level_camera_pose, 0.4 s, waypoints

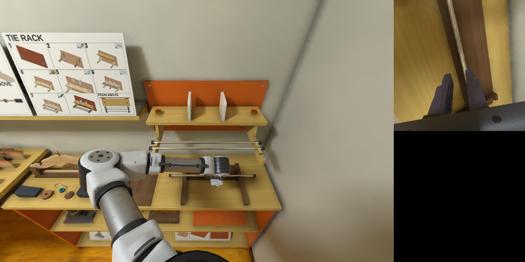R 81 637 446, -1 88 47, 0 -47 88, 20. Base. Head 0 39. Camera 729, 0 63 78, 100 0 0
R520659362499588547500453588020 B500500500 E500500

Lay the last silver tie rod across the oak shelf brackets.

R520678373500588547501453588020
